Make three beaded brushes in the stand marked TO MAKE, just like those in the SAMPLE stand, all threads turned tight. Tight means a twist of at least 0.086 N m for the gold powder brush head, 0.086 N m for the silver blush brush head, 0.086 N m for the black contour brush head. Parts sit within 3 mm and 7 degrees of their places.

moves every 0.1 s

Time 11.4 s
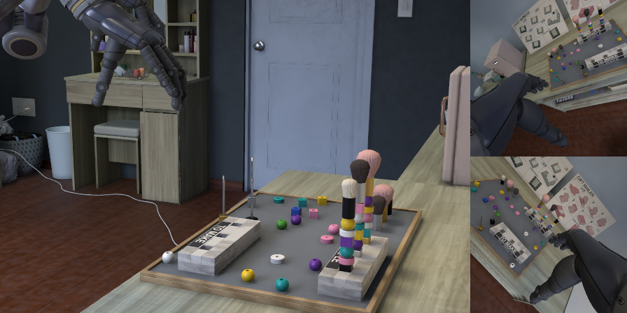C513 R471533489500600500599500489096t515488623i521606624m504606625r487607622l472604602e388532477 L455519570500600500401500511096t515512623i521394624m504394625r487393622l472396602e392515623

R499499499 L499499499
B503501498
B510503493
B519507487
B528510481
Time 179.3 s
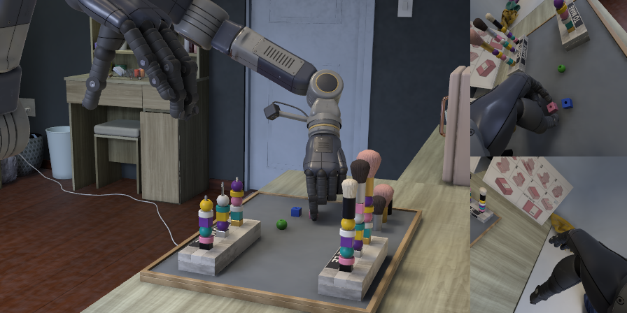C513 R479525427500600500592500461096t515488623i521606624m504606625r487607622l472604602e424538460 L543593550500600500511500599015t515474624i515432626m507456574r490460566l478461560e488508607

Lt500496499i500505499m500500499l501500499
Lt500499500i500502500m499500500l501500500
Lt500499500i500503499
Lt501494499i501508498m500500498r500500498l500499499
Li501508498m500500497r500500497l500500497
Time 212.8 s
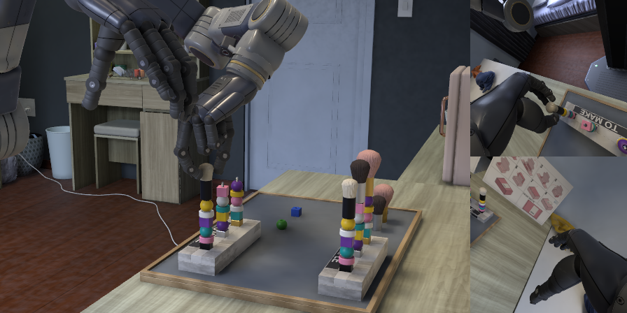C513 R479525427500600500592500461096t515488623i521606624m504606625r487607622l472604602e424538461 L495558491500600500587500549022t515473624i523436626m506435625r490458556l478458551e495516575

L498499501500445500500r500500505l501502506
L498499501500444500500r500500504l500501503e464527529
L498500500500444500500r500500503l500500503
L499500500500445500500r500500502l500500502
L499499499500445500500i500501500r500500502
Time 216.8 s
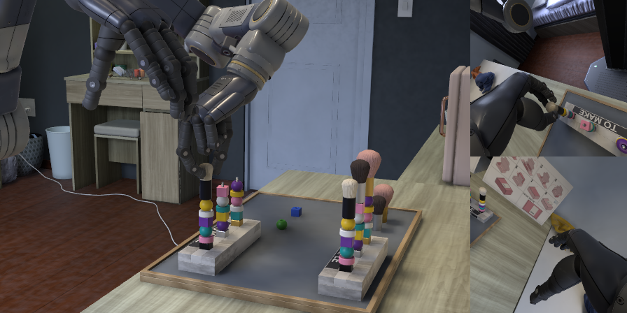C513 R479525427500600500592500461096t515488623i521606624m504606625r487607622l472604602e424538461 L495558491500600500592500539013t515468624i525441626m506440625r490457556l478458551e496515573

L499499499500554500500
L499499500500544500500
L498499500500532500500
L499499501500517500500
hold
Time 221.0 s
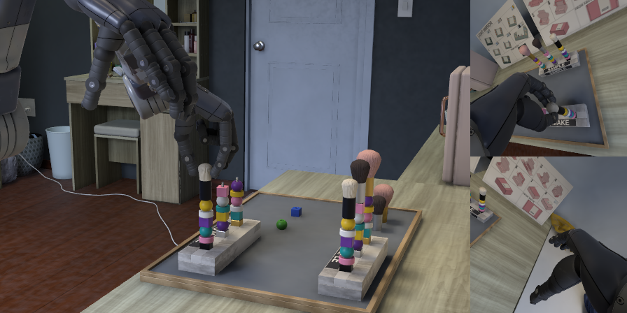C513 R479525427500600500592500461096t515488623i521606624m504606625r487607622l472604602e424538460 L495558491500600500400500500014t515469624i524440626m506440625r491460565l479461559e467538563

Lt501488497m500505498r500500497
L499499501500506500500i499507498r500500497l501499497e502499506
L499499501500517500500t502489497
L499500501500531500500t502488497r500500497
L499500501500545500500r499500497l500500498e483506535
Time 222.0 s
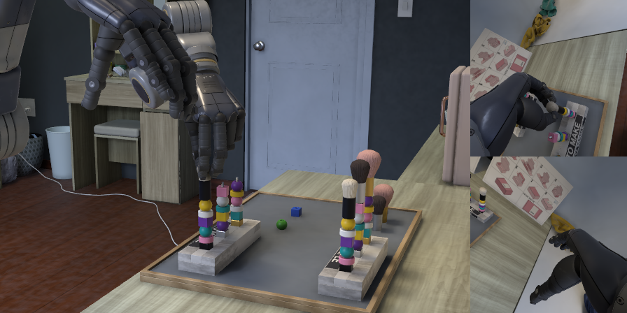C513 R479525427500600500592500461096t515488623i521606624m504606625r487607622l472604602e425538460 L494558491501600500461500592013t515468625i524440626m506441625r490459557l479460552e470534586

L500500501500556501500l500499499
L499500501500556501500
L499499500500556501500r499498499
L499499500500556501500
L499499499500556501500
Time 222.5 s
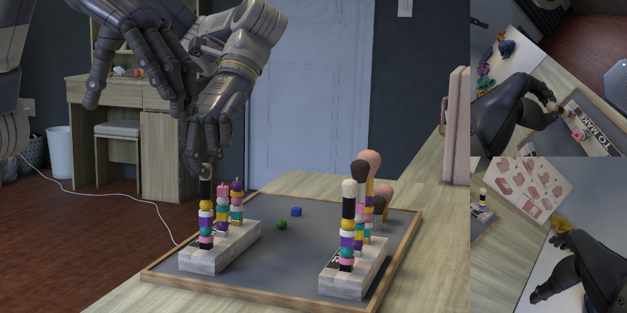C513 R479525427500600500592500461096t515488623i521606624m504606625r487607622l472604602e424538460 L495558492500600500568500573013t515468624i524440626m506441625r490457556l478458551e493518580

L499499499500556500500
L499499500500556500500e520470450
L499499500499550500500
L499499500499538500500
L498499500500524500500
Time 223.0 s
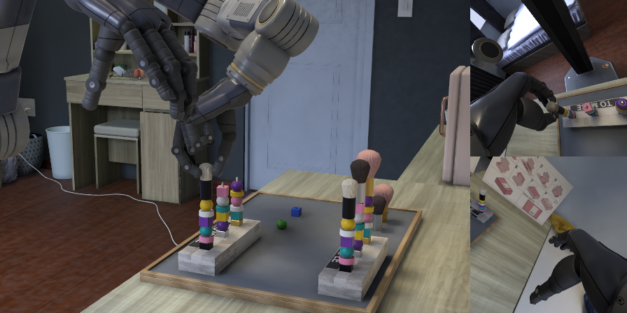C513 R479525427500600500592500461096t515488623i521606624m504606625r487607622l472604602e424538461 L495558491500600499599500489013t515468624i524440626m506441625r490457556l478458551e501505557

L499499501500511500500
hold
hold
hold
L499499501500497500500t501492498i499505499m500503499
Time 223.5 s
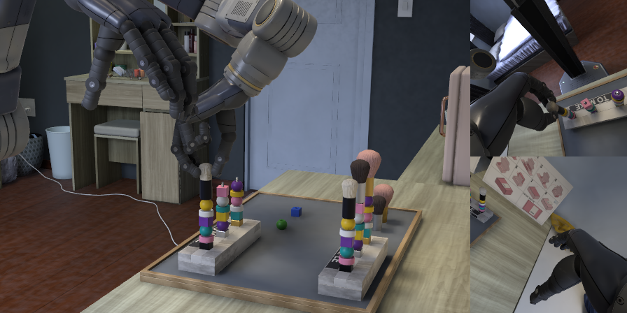C513 R479525427500600500592500461096t515488623i521606624m504606625r487607622l472604602e424538461 L495558491500600500598500479013t515468624i524440626m506441625r490457556l478458551e501504555

L499499501500494500500t500501500i500501500m500501500
L499499501500488500500t500502500i500499500m500499500
L499499501500479500500t500503500i500497500m500497500e500506517
L499500501500464500500t500503500i500496500m500496500
L499500501500451500500t500504500i500493500m500494500r500501502l500501501
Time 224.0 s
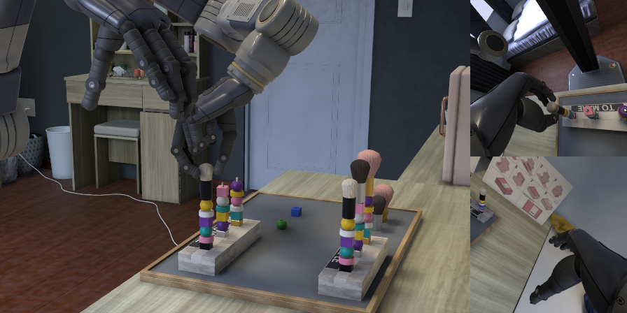C513 R479525427500600500592500461096t515488623i521606624m504606625r487607622l472604602e424538460 L495558491500600500600500505018t515471625i525437626m507438625r490457556l478458551e500508564

L499500502500445500500t500502500i499495499r501503503l501502505e482525548
L499499502500444500500i499498499r500502506l500501504
L499499501500445500500r500501504l501502504
L498500500500445500500m500499500l500501504
L498500500500445500500r500500502l501501504
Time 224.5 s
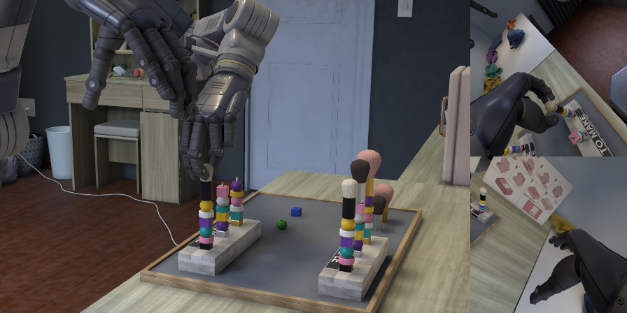C513 R479525427500600500592500461096t515488623i521606624m504606625r487607622l472604602e424538461 L495558492500600500547500588026t515474625i524433625m507433625r490460561l478461556e486523586

L498500500500445500500r500500502l500499503
L499499500500444500500r500500502l501500502
L499499500500444499500r500500502
L499500500501444499500r500500502e470522475
L499500500501444500500r500500502
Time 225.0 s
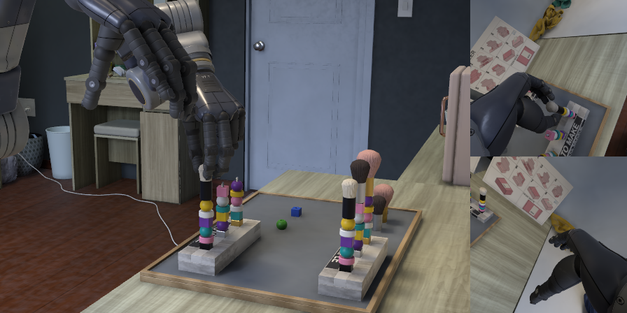C513 R479525427500600500592500461096t515488623i521606624m504606625r487607622l472604602e424538461 L495558491500600499439500579026t515474625i524433625m507433625r490460565l479461560e465538583

L500501500501444500500
L499502501501446500500e512498460
L499500501501456499500
L499499501501468499500
L499500501501482500500
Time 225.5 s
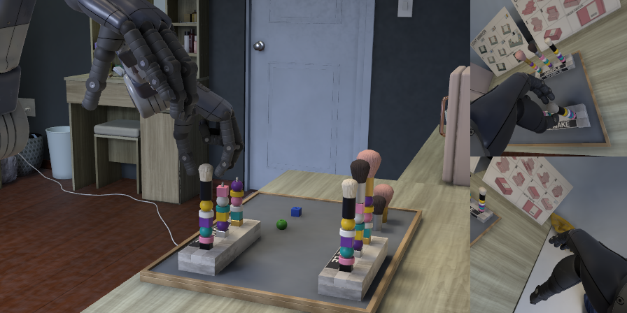C513 R480525427500600500592500461096t515488623i521606624m504606625r487607622l472604602e424538461 L495558491500600499400500505026t515474625i524433625m507433625r490460566l479461560e468538565

hold
hold
hold
Lt500495500i500504500m500504500
Lt500494500m500505500
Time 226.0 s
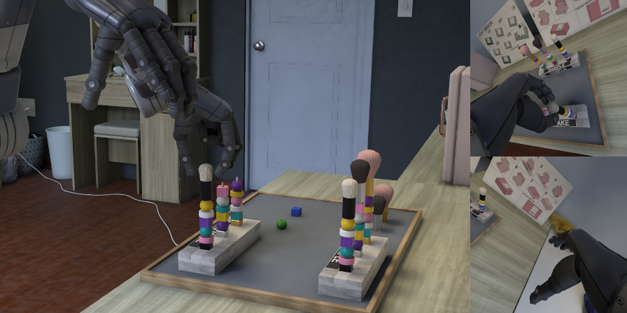C513 R479525427500600500592500461096t515488623i521606624m504606625r487607622l472604602e424538461 L495558491500600500400500499022t515472625i524435625m507434625r490460566l479461560e468538563

Lt500494500i500504500m500505500
L499500501t500495500i500505500m500505500
Lt500499500i500502500m500505500
Li500499500m500503500
Lt500492498i499502499m500502499
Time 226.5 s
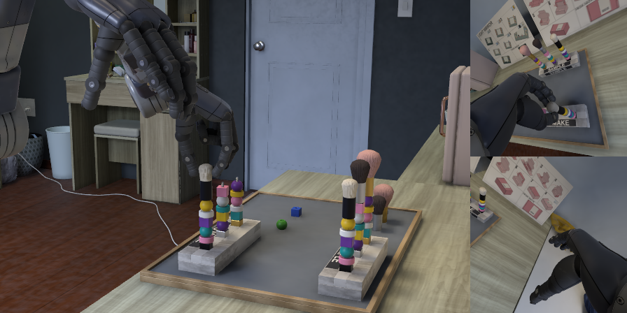C513 R479525427500600500592500461096t515488623i521606624m504606625r487607622l472604602e424538461 L495558491500600500400500500016t515470625i524437625m507440626r490460566l479461560e468538564

Lt501486496i499505499m499503498r500500497l500500498
L499500501500502500500t501489497i500504499m499502498l501500497
L499500501500512500500t501490497i500505499m500504498r500500497
L499500501500524500500t501490497i499506498m500505498r500500497l501499497
L499500501500538500500r500500497e488505531
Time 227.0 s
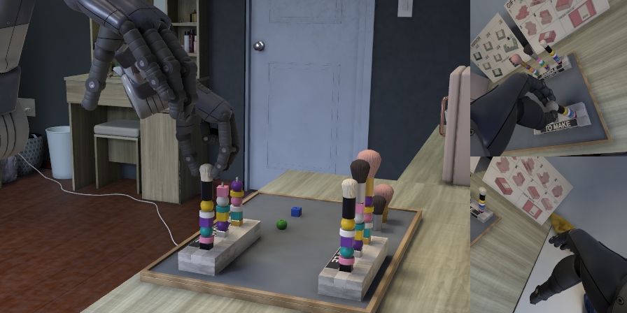C513 R479525427500600500592500461096t515488623i521606624m504606625r487607622l472604602e424538461 L495558491500600500402500518013t515466624i524437626m506439625r490460562l479461557e466539568

L499500501500550500500l500500498
L500500501500555500500t501489496i499506498r500500497l500500498e496497536
L500500501500556500500t501487496i499507498m500505498l500500498
L500500501500556500500t501486496i499508498r500499497l500499498
L499500501500556500500l500499498
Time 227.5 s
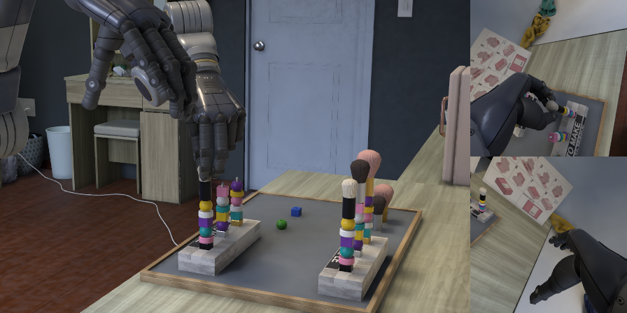C513 R479525427500600500592500461096t515488623i521606624m504606625r487607622l472604602e424538461 L495558491501600501471499596013t515466624i524437625m506440625r490459558l479460553e469535586

L499500501500556501500
L499500501500556501500m500506498r499499499l500499499
L500500500500556501500
L500499500500556501500
L499499499500556501500r500498499l500499499
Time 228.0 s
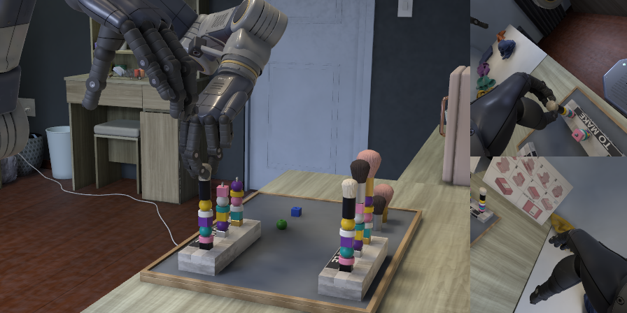C513 R479525427500600500592500461096t515488623i521606624m504606625r487607622l472604602e424538461 L495558492500600500568499573013t515466624i524437625m506440625r490458557l478459552e491519583

L499499499500556501500
L499499500500556500500e524470449
L498499500500554500500
L498499500500544500500
L498499500500532500500t500491497i499506498m500503498
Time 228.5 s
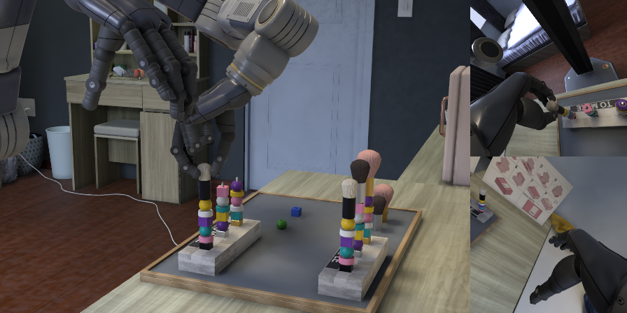C513 R479525427500600500592500461096t515488623i521606624m504606625r487607622l472604602e424538461 L495558491500600500599500490013t515466624i524437626m506440625r490457556l478458551e501505559

L499499501500517500500
L499499501500506500500
hold
hold
hold
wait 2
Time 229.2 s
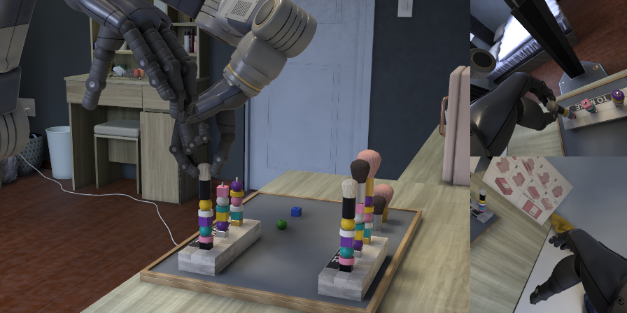C513 R479525427500600500592500461096t515488623i521606624m504606625r487607622l472604602e424538461 L495558491500600500598500480013t515467624i524437625m506439625r490457556l478458551e502504555

L499498501
hold
hold
hold
L499499500500498500500t501495499i499503499m500502500
L499499500500494500500t501500500i500501500m500501500
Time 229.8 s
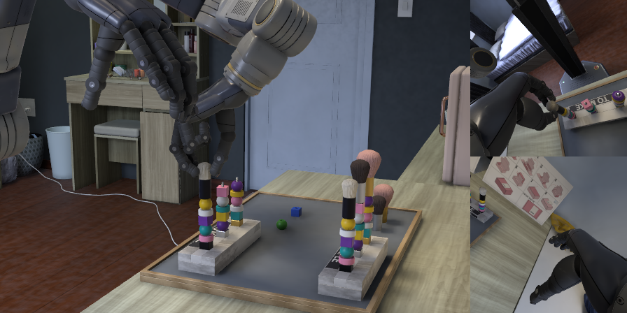C513 R479525427500600500592500461096t515488623i521606624m504606625r487607622l472604602e424538461 L495558491500600500598500482014t515467624i524437625m507439625r490457556l478458551e502504555

L499500501500484500500t500502500i500499500m500499500e501503513
L499500502500472500500t500503500i500497500m500497500
L499500502500459500500t500503500i500496500m500495500
L499499502499450499500t500503500i500496500e487524546
L499499501499446499500t500503500i500498500r500501502l500501501
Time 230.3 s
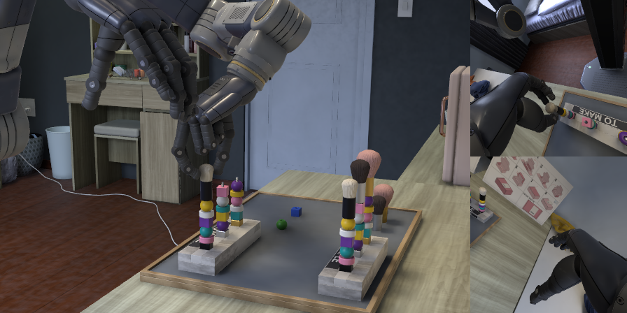C513 R479525427500600500592500461096t515488623i521606624m504606625r487607622l472604602e424538461 L495558491501600500587499549023t515471625i524433626m507434625r490457556l478458551e499511571

L499500501500445500500m500499500r500500503l500500503e476525544
L499500501500444501500t500502500m500499500r500502505l500501504
L499500500500444500500r500501503l501502506
L498499500500445500500i499500500r500503504
L498499500500445500500r500502504l501500502
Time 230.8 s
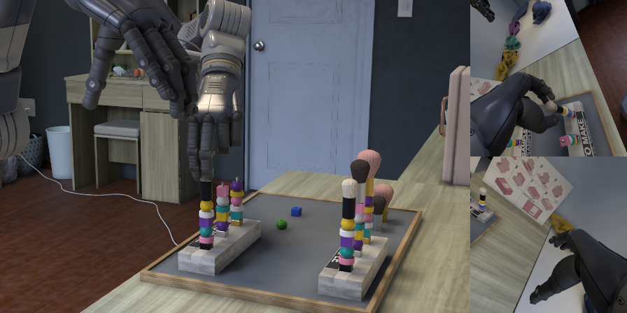C513 R479525427500600500592500461096t515488623i521606624m504606625r487607622l472604602e424538460 L495558492500600500502500600026t515474625i524432626m507433625r490460562l478461557e482525589

L499499500500444500500l500500502
L499499500500444499500r500500502
L499500500501444499500r500500502
L499501500501444500500e483515464
L499501501501444500500r500499501
